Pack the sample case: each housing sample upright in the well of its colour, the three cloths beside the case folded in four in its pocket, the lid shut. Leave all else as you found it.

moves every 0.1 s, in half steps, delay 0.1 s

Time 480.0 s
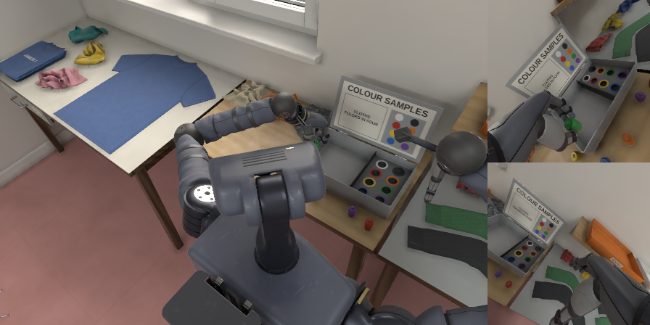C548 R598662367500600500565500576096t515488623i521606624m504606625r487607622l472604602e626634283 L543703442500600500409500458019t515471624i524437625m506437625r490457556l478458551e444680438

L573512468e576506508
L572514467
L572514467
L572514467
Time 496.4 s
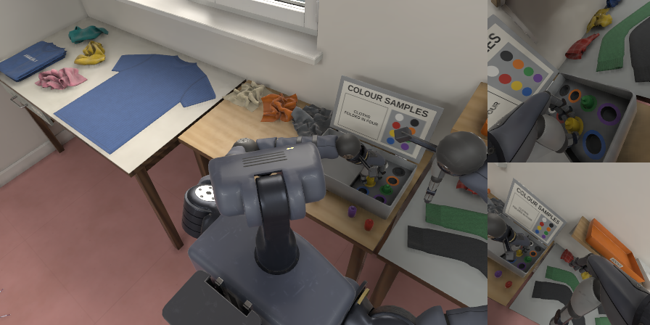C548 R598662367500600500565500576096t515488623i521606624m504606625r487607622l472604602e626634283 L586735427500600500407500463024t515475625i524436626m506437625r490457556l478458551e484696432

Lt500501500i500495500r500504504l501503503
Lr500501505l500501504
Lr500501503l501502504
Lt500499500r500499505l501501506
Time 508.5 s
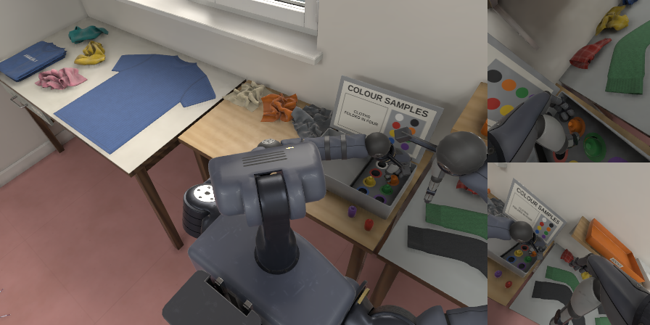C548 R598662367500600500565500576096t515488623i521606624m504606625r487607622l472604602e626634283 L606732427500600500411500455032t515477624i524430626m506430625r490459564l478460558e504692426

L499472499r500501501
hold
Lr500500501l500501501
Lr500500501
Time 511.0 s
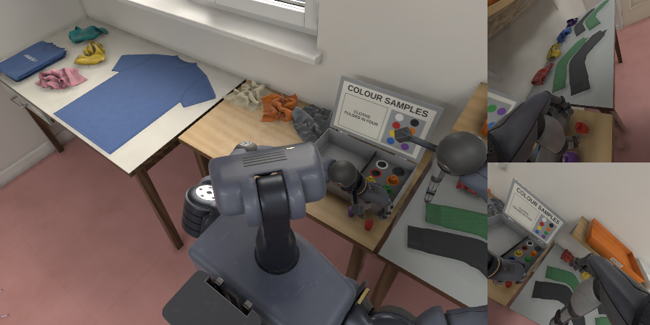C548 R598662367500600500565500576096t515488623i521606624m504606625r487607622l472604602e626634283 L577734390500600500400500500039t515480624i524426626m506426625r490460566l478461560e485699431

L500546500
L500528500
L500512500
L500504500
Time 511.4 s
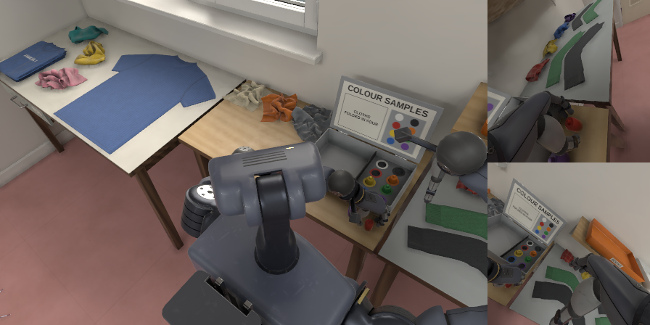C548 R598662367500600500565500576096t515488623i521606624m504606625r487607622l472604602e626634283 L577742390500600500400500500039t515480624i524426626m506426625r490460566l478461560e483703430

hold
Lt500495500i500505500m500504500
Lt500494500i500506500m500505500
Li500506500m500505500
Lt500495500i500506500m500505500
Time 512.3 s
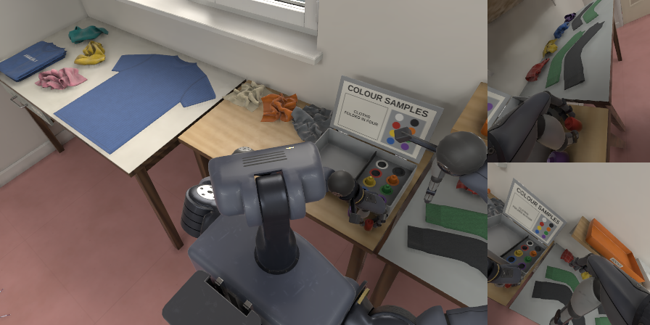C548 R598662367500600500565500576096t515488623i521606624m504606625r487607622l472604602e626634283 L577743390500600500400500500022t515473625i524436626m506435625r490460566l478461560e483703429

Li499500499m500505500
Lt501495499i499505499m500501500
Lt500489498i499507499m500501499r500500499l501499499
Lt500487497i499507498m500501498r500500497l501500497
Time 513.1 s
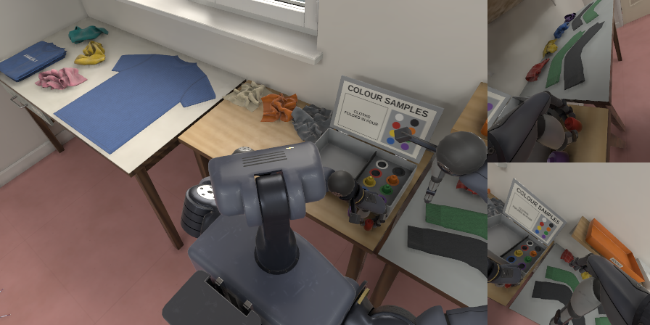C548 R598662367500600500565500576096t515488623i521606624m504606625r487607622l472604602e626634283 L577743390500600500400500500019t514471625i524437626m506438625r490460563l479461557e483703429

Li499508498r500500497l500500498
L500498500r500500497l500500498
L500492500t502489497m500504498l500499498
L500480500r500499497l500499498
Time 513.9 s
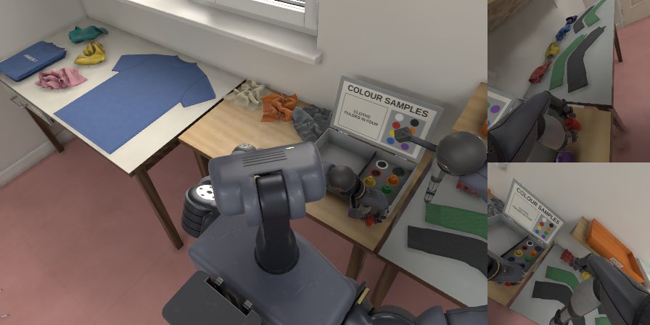C548 R598662367500600500565500576096t515488623i521606624m504606625r487607622l472604602e626634283 L577735390500600500400500500019t514471624i525438626m506438625r490459557l479460552e484700431

L500418500t502487497i498509497m500505498r500498499l500499499
L501434504500498500500
L509456523499494501500
L516476547499488501500e500476508
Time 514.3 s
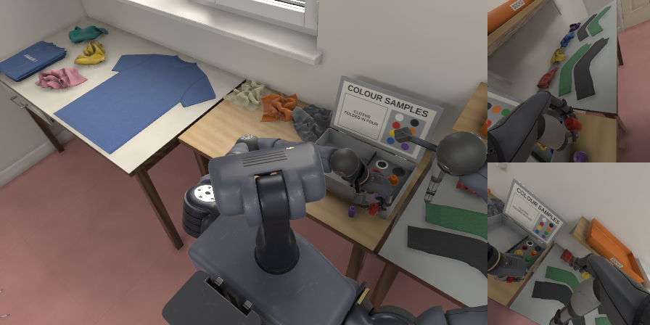C548 R598662367500600500565500576096t515488623i521606624m504606625r487607622l472604602e626634283 L578717391500600500400500499019t514472625i525438626m506438625r490457556l478458551e488691433

L525486572500486500500
L530490589500484500500
L532492593500484500500
L532498590501486499500
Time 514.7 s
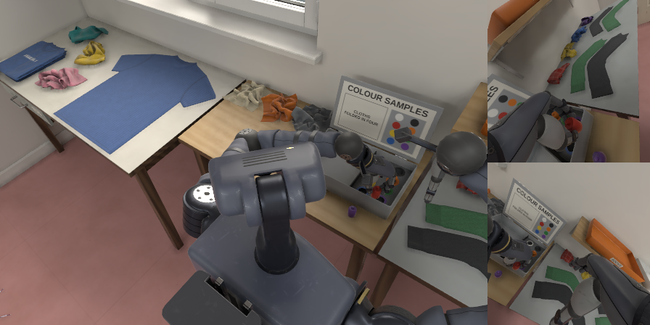C548 R598662367500600500565500576096t515488623i521606624m504606625r487607622l472604602e626634283 L582715404500600500400500490019t514472625i524438626m506438625r490457556l478458551e488688434

L532500593501486499500
L532502596501484499500
L530506592500484500500
L528512580500486500500
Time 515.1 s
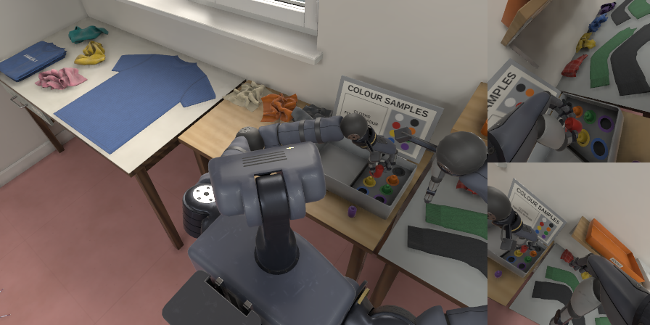C548 R598662367500600500565500576096t515488623i521606624m504606625r487607622l472604602e626634283 L589714424500600500402500479019t514472625i524438626m506438625r490457556l478458551e489686434

L520520554501488499500
L512532528501490499500t503486496
L504550510e497516497
L499558501
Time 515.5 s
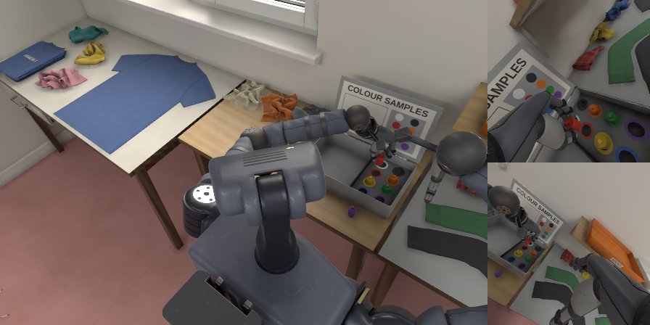C548 R598662367500600500565500576096t515488623i521606624m504606625r487607622l472604602e626634283 L594719436500600499404500470019t514472625i524438626m506438625r490457556l478458551e492687433

L497548500
L500530500
hold
hold
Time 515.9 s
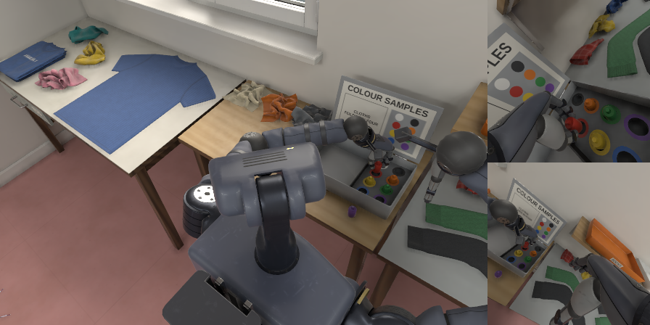C548 R598662367500600500565500576096t515488623i521606624m504606625r487607622l472604602e626634283 L594729437500600499405500470018t515471624i525438626m506438625r490457556l478458551e491691432

L499500499
hold
hold
L500502500
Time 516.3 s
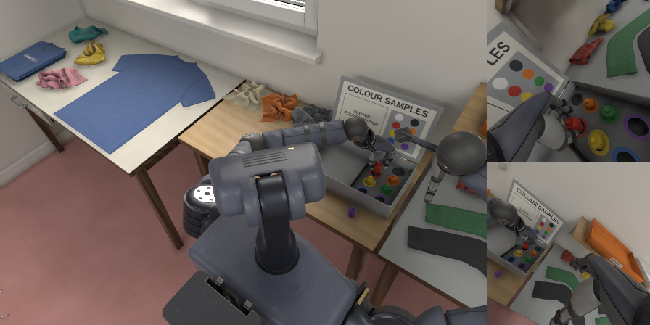C548 R598662367500600500565500576096t515488623i521606624m504606625r487607622l472604602e626634283 L594729437500600500405500470018t515471624i525438626m506438625r490457556l478458551e491691433

L500506500
L500508500
L500508500
L500506500
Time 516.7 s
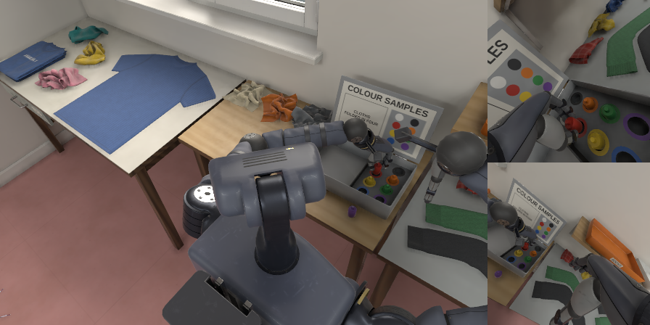C548 R598662367500600500565500576096t515488623i521606624m504606625r487607622l472604602e626634283 L594730437500600500405500470018t515471624i525438626m506438625r490457556l478458551e491692432

L500506500
L500506500
L499506499
L499506499
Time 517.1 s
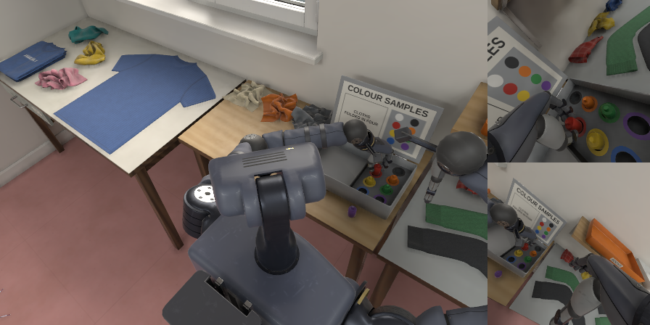C548 R598662367500600500565500576096t515488623i521606624m504606625r487607622l472604602e626634283 L594732437500600500405500470018t515471624i525438626m506438625r490457556l478458551e491692432

L500508500
L500508500
L500508500
L500508500
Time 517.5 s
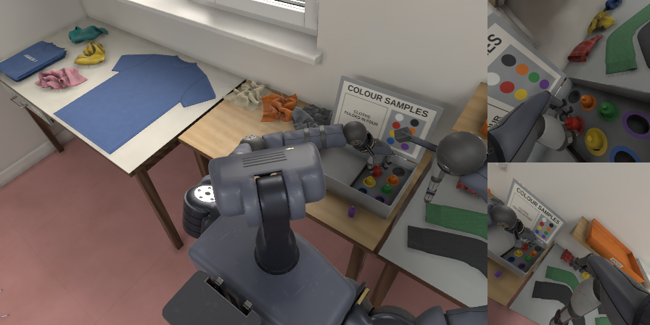C548 R598662367500600500565500576096t515488623i521606624m504606625r487607622l472604602e626634283 L594733437500600500405500470018t515471624i525438626m506438625r490457556l478458551e490693432

L500508500
hold
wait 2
Lt501493499i499504499m500502499
Lt499500500i500501500m500501500
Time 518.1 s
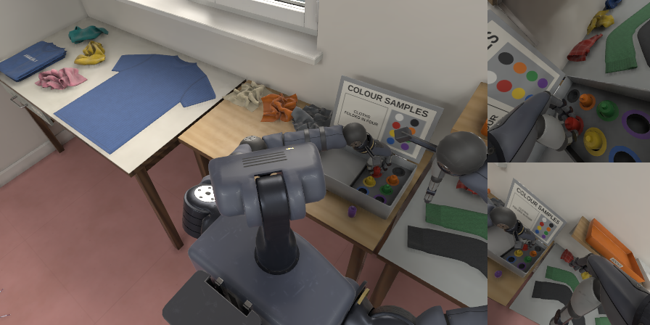C548 R598662367500600500565500576096t515488623i521606624m504606625r487607622l472604602e626634283 L594735437500600500405500470018t515471624i525438626m506438625r490457556l478458551e490694432

Lt500502500i500499500m500498500
Lt500502500i500497500m500497500
Lt501503500i500496500m500496500
Lt501505499i500492499m500494500r500501502l500501501
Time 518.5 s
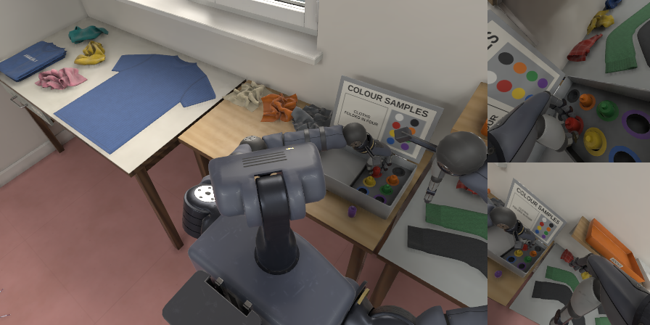C548 R598662367500600500565500576096t515488623i521606624m504606625r487607622l472604602e626634283 L594735437500600500405500470023t514474625i525436626m506437625r490457556l478458551e490694432

Lt500502499i499494499r500503503l501502505
Li499497499r500502506l500501504
Lt500499500r500501504l501502504
Li500501500l500501504
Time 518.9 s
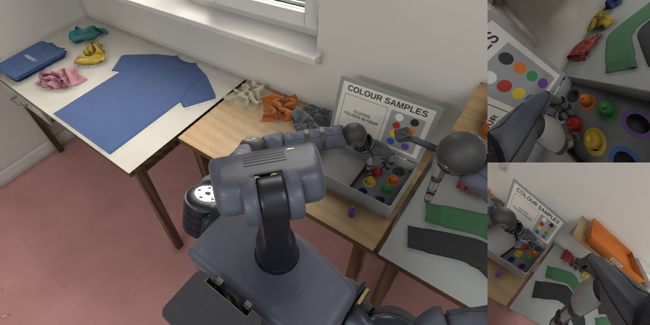C548 R598662367500600500565500576096t515488623i521606624m504606625r487607622l472604602e626634283 L594735437500600500405500470032t515477624i524429625m506431625r490460560l478460555e490694432

L500496500r500500502l501501504
L500488500l500499503
L500476500r500500502l500500502
L500462500r500500502l500500501
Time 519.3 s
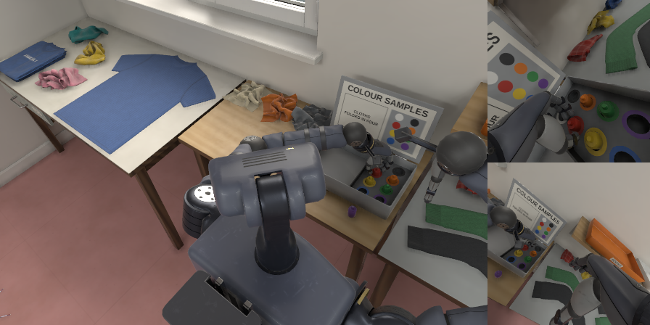C548 R598662367500600500565500576096t515488623i521606624m504606625r487607622l472604602e626634283 L594733437500600500405500470031t515476624i524430625m506431625r490460563l479461559e490693432

L500464500
Lr500500502
hold
L500500500
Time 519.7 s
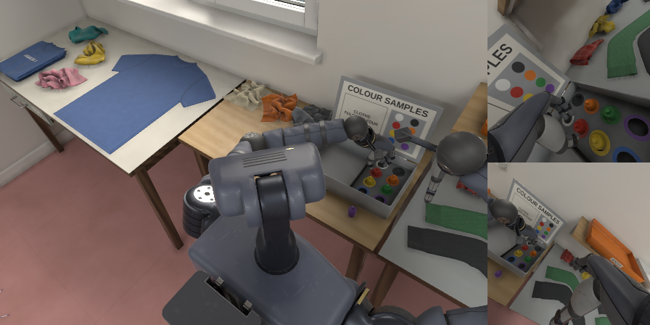C548 R598662367500600500565500576096t515488623i521606624m504606625r487607622l472604602e626634283 L594728437500600500405500470031t515476624i524430625m506431625r490460565l478461559e491691433

hold
L500492500m500499500
L500482500
L500466500t500501500i500499500m500498500
L500448500m500499500
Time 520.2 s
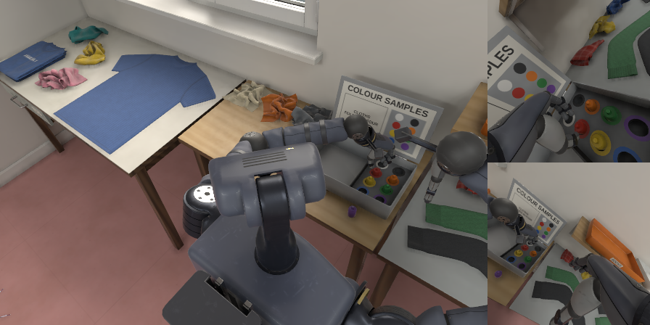C548 R598662367500600500565500576096t515488623i521606624m504606625r487607622l472604602e626634283 L594726437500600500405500470031t515476624i524430625m507430625r490460566l479461559e491690433

L493446501503496500500t500502500i500498500m500499500
L483462506507488504500m500499500
L465480519509482506500t500502500i500498500e479478513
L441488532510478507500i500499500m500499500
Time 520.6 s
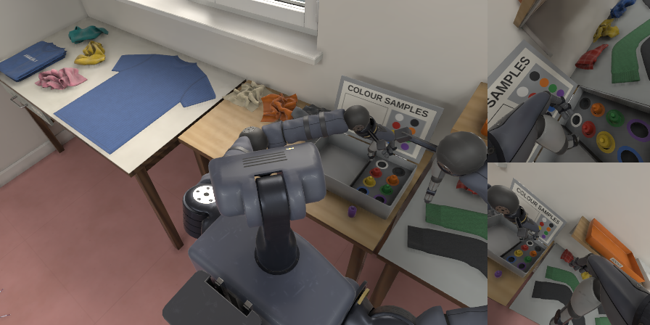C548 R598662367500600500565500576096t515488623i521606624m504606625r487607622l472604602e626634283 L592716437499600502406500466034t515478624i524428625m507429625r490460566l479461559e491686434

L420490545511478506500i500499500m500499500
L407492552511478506500m500499500
L409494556511478506500t500501500i500499500m500498500
L414498556510478507500m500499500
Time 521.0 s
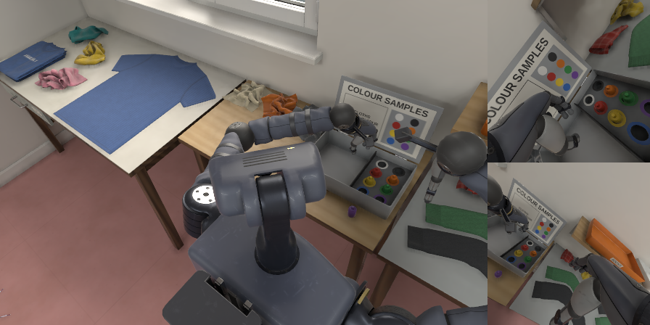C548 R598662367500600500565500576096t515488623i521606624m504606625r487607622l472604602e626634283 L577714446495599509413500451037t515479624i524427625m507427625r490460566l479461559e479683438

L420500559510478507500t500502500i500499500m500499500
L423504564509480508500e443488506
L424508571509480508500e446490503
L424512574507480507500e449494500
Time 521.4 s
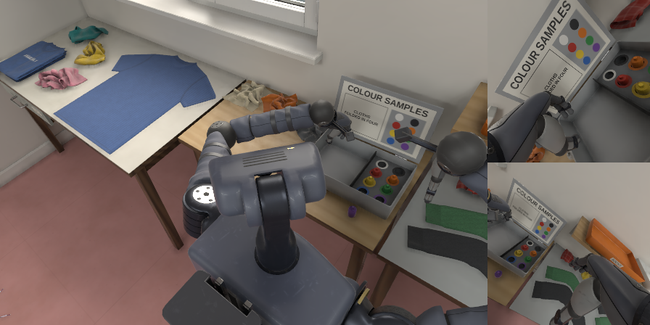C548 R598663367500600500565500576096t515488623i521606624m504606625r487607622l472604602e626634283 L559714459488598515421500438039t514480624i524426625m507426625r490460566l479461559e466682440

L428516573507480507500i500499500m500499500e456496499
L438520566507480507500
L454528547507480507500
L472536529507484507500
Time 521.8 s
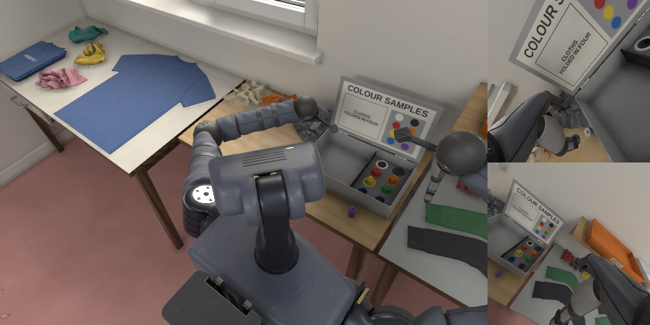C548 R597662367500600500565500576096t515488623i521606624m504606625r487607622l472604602e626634283 L542718476480596518433500426041t514481624i524425625m507425625r490460566l479461559e455681439

L489552514504490504500
L499574504
L500586500501498501500
L499580499
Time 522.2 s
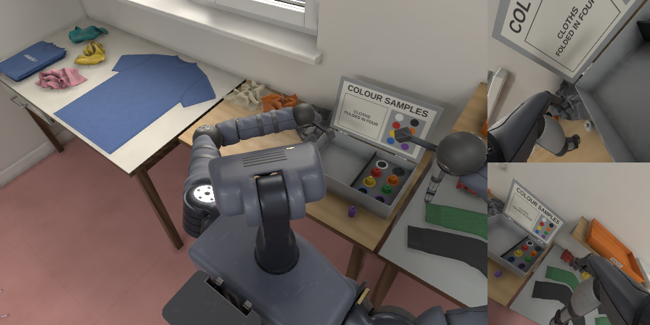C548 R598662367500600500565500576096t515488623i521606624m504606625r487607622l472604602e626634283 L540728479476595519438500422041t514481624i524425625m507425625r490460566l479461559e456685439

L500560497500500500500e500518494
L501538499
L500518500
hold
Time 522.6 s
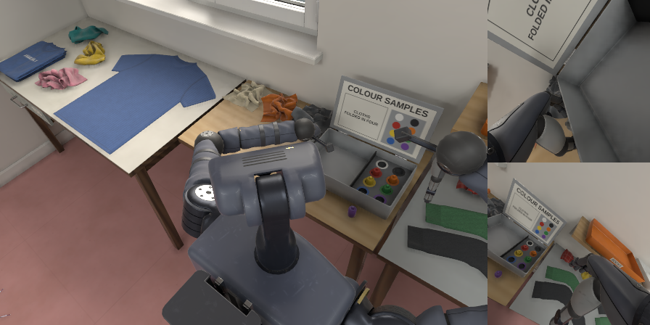C548 R598662367500600500565500576096t515488623i521606624m504606625r487607622l472604602e626634283 L540742478476595519438500422041t514481624i524425625m507425625r490460566l479461559e456690437

hold
L500500500t501496500i500504500m500504500
Lt501495500i500505500m500505500
Li500505500m500505500
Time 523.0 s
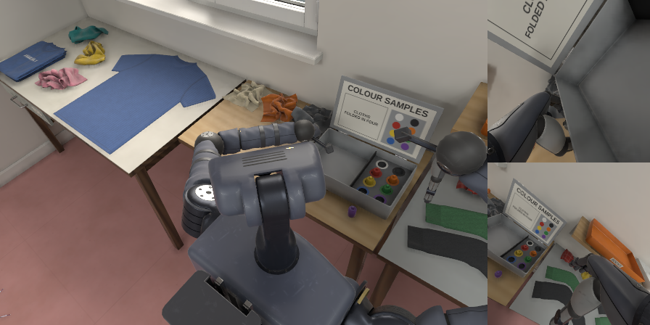C548 R598662367500600500565500576096t515488623i521606624m504606625r487607622l472604602e626634283 L540743479476595519438500422040t515480624i524426625m507426625r490460566l479461559e456690437

Lt500496500i500505500m500505500
Lt500497500i500505500m500505500
Lt500497500i500505500m500505500
Lt500497500i500505500m500505500
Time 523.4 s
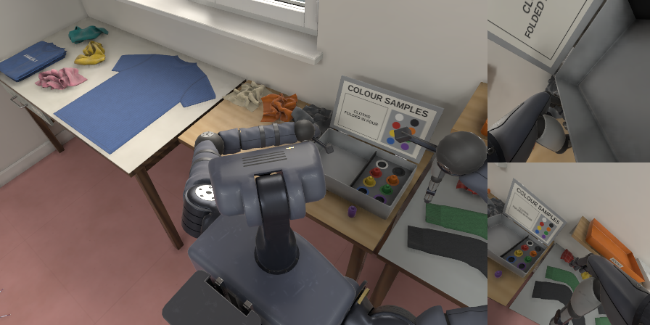C548 R598662367500600500565500576096t515488623i521606624m504606625r487607622l472604602e626634283 L540743478476595519438500422027t515475624i524433625m507433625r490460566l479461559e456690437

Lt500497500i500505500m500505500
Lt500496500i500503500m500505500
Lt500501500i499500500m500503500
Lt500495499i499502499m500501499
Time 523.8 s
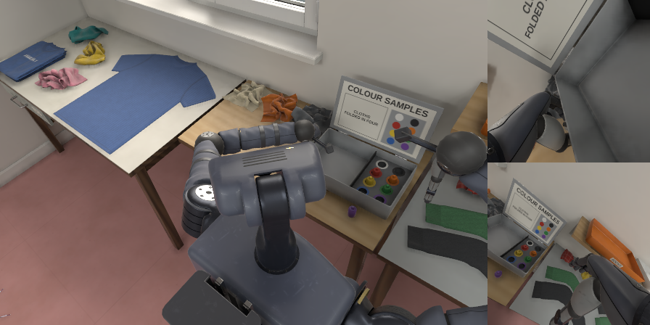C548 R598662367500600500565500576096t515488623i521606624m504606625r487607622l472604602e626634283 L540743478476595519438500422021t515474625i524437626m507438626r490460566l479461559e456690437

Lt501491498i499505499m499503498r500500498l500499498
Lt501489497r500500497l501500497
Lt500492498l501499497
Lt500492498i499505498m500504498r500500497l501499497
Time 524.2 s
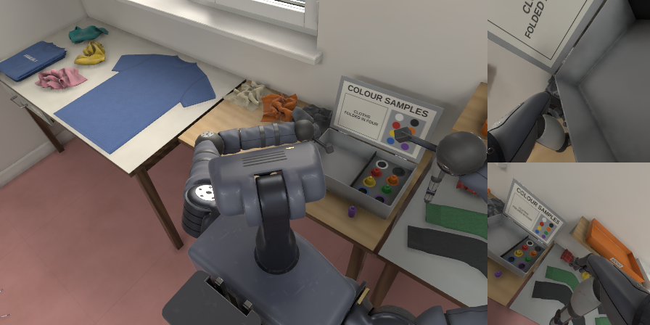C548 R598662367500600500565500576096t515488623i521606624m504606625r487607622l472604602e626634283 L540743478476595519438500422020t515473624i524437626m506438625r491460564l479461558e456690437

Li499506498r499500497
Lt501491498l500500498
L500498500m500504499r500500497l500500498
L500490500l500500498
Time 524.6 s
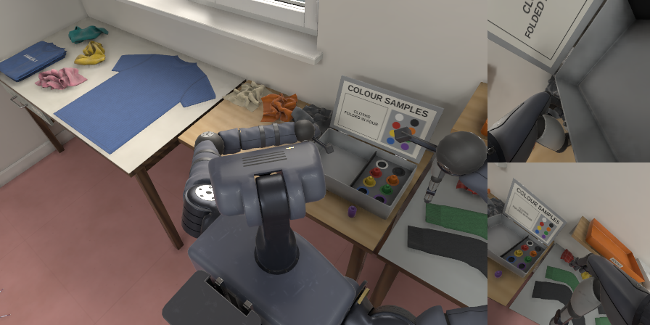C548 R598662367500600500565500576096t515488623i521606624m504606625r487607622l472604602e626634283 L540743478476595519438500422020t515473624i524437625m506438625r490460561l479460555e456690437

L500478500r500499497l500499498
L500460500t500490498l500499498
L501440499
L501418499r500499499
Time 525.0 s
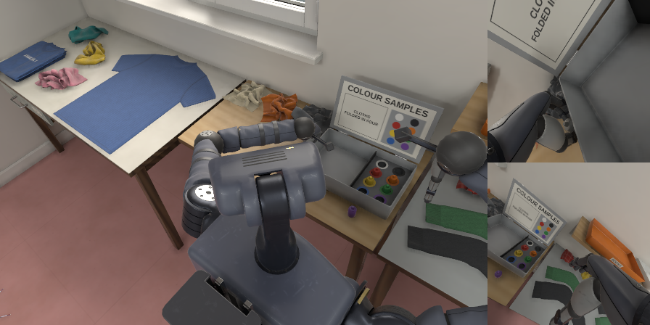C548 R598662367500600500565500576096t515488623i521606624m504606625r487607622l472604602e626634283 L540737479476595519438500422020t515472624i524437625m506438625r490459557l478459552e456688438

L500406500t501489497i499506498m500505498l500499499
L500418500500504500500e497464509
L501442496500510500500r499499499
L507468490500520500500
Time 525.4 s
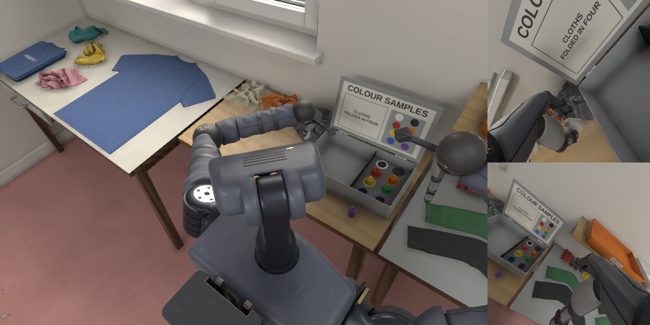C548 R598663367500600500565500576096t515488623i521606624m504606625r487607622l472604602e626634283 L540719478476595520436500423019t515472624i524437625m506438625r490458557l478458551e455681440

L514482483500528500500
L521490473500532500500
L528492466500532500500
L532494462500532500500
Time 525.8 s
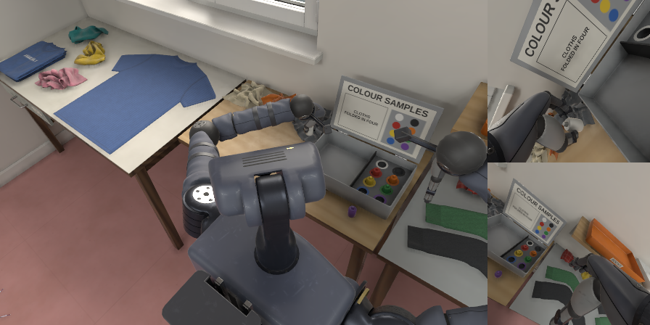C548 R598662367500600500565500576096t515488623i521606624m504606625r487607622l472604602e626634283 L543716475480595524424500435019t515472624i524437625m506438625r489458556l478458551e454680440

L535496459500532500500
L535498459499532499500
L535498462497532500500
L534498466500532500500
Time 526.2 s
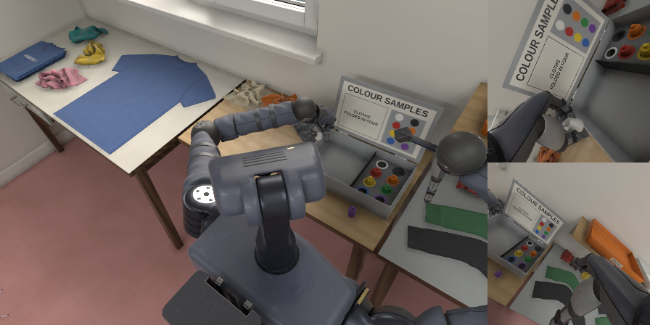C548 R598662367500600500565500576096t515488623i521606624m504606625r487607622l472604602e626634283 L550715467486595528411500455019t515472624i524437625m506438625r489458556l478458551e455681440

L531498471500532500500
L528500474500530500500e507494501
L528500477499530499500
L527500479499532499500
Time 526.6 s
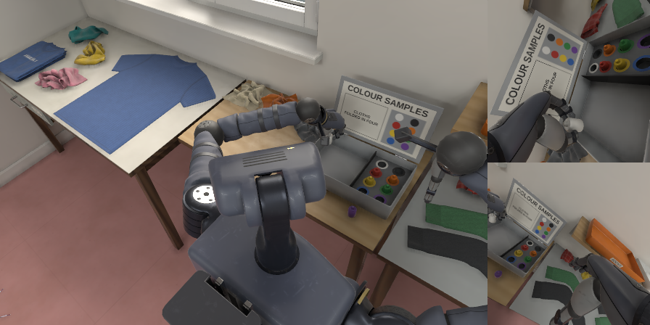C548 R598662367500600500565500576096t515488623i521606624m504606625r487607622l472604602e626634283 L557714460493595530403500477019t515472624i524437625m506438625r489458556l478458551e458680440

L528500480500532500500
L530498481500532500500
L530498481500532500500
L531498483500532500500
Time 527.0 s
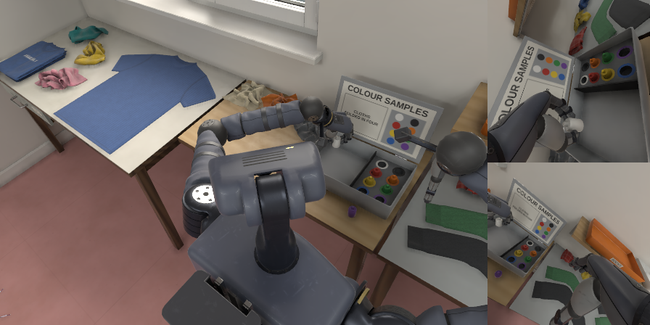C548 R598662367500600500565500576096t515488623i521606624m504606625r487607622l472604602e626634283 L563715456500595531400500500019t515472624i524437625m506438625r489458556l478458551e461680440

L532500484499532499500
L534500483499532499500
L537502483501532499500
L541500481501532499500
